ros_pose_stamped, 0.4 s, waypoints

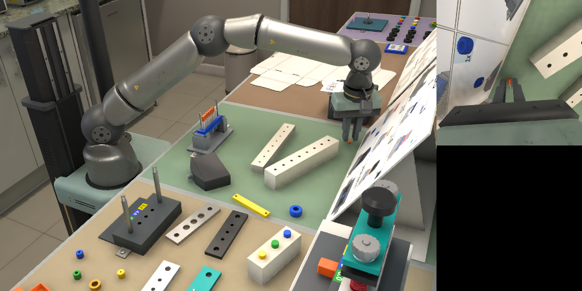R 651 239 25, -5 9 -99, -87 -49 0, 14. Camera 824 -751 623, -42 73 -54, 88 46 -6
pose: {position: {x: 0.6506, y: 0.2392, z: 0.0252}, orientation: {x: -0.862, y: 0.505, z: 0.043, w: 0.026}}
gripper: {position: 0.0140}

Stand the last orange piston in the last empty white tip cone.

pose: {position: {x: 0.6502, y: 0.2387, z: 0.0141}, orientation: {x: -0.862, y: 0.505, z: 0.043, w: 0.026}}
